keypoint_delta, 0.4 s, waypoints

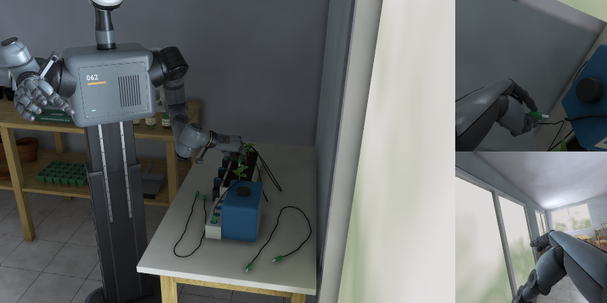R -406 361 993, 76 47 -45, -24 -44 -87, 96, tips 17 -13 122, 29 106 123, 6 107 125, -18 107 121. L 50 740 1507, 36 77 53, -93 33 15, 0, tips 15 -35 123, 24 -57 124, 6 -45 64, -14 -42 56. Base. Camera 997, 0 43 90, 100 -1 0

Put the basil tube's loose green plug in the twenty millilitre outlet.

R500500500 L404527486557473493552468484t506483494i499517493m500500501r500500501 B500500500
